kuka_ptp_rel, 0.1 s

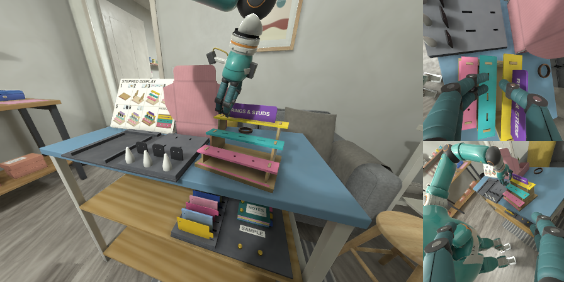R joints 70 62 -13 111 125 -82 97, 382 -94 412, -8 83 -55, 88 -20 -44, 126, tips 0 -75 146, 12 74 147, -12 74 147. L joints 109 73 -100 107 -97 85 73, 497 335 175, 15 37 -92, 94 24 25, 18, tips 0 18 146, 12 -17 146, -12 -16 146. Torso joints 467. Base. Head 46 23. Camera 172 66 252, 64 66 -40, 72 -70 0

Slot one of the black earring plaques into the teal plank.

L: PTP_REL {A1 -1.15, A2 4.59, A3 -0.71, A4 4.36, A5 -1.33, A6 -2.96, A7 2.08}
L: GRIP(17.4)
